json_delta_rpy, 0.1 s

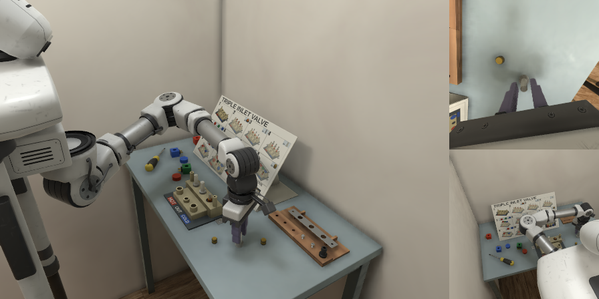R 589 -206 37, 0 0 -100, -87 -50 0, 26. Base. Camera 208 -750 646, 46 76 -47, 86 -51 1

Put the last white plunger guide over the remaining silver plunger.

{"arm": {"position": {"x": -0.1, "y": -0.1, "z": -0.7}, "grip": 0.07}}
